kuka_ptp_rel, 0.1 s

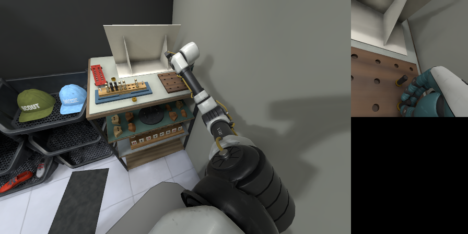R joints 39 49 89 19 -92 42, 519 -596 54, 4 -4 -100, 62 -79 5, 4, tips 15 38 125, 24 57 125, 6 56 126, -9 40 65, -21 39 59. Torso joints 244. Base. Head -46 45. Camera 109 -64 456, 40 -51 -76, -71 -70 9

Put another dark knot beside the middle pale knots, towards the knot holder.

PTP_REL {A1 0.34, A2 -0.03, A3 -0.07, A4 -0.05, A5 -0.22, A6 -0.19}
GRIP(0.0)
SET_index({index_x -0.6, index_y -1.4, index_z 0.0})
SET_middle({middle_x 0.0, middle_y -1.7, middle_z -0.5})
SET_ring({ring_x 0.0, ring_y 0.0, ring_z -1.3})
